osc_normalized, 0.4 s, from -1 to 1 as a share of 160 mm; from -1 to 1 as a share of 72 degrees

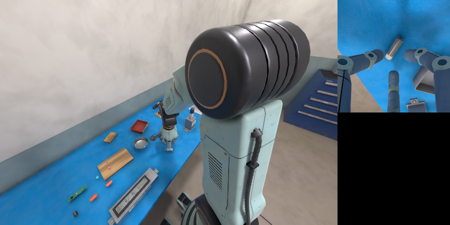R 286 -130 60, -1 1 -100, 70 -72 -1, 35, tips 0 -26 146, 22 13 146, -22 13 146. Base. Camera 34 147 610, 52 -57 -64, -74 -67 0

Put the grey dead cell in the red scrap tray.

[0.031, 0.004, -0.213, 0.000, 0.000, -0.004, 0.50, 0.000, 0.000, 0.000, 0.000, 0.000, 0.000, 0.000, 0.000, 0.000, 0.000, 0.000, 0.000]
